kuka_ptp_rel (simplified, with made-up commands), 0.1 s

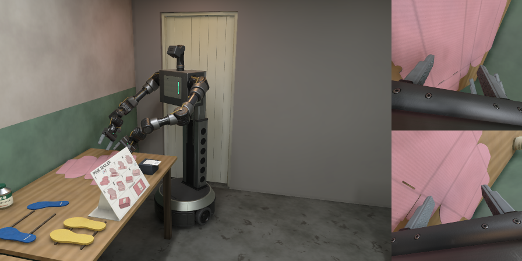R joints 49 17 -60 74 -29 -46 -17, 708 -82 110, 67 22 -71, 67 22 71, 89. L joints 61 26 -74 62 -40 0 145, 697 125 110, 39 -59 -71, 38 -59 71, 82. Torso joints 744. Base. Camera 1607 1809 816, -66 -69 -28, -72 69 1

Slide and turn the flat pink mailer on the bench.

R: PTP_REL {A1 -0.28, A2 -0.27, A3 -0.93, A4 -1.20, A5 1.57, A6 0.81, A7 -0.87}
R: GRIP(56.5)
L: PTP_REL {A1 -0.60, A2 -0.57, A3 -0.16, A4 -1.46, A5 0.69, A6 0.61, A7 -0.95}
L: GRIP(49.3)
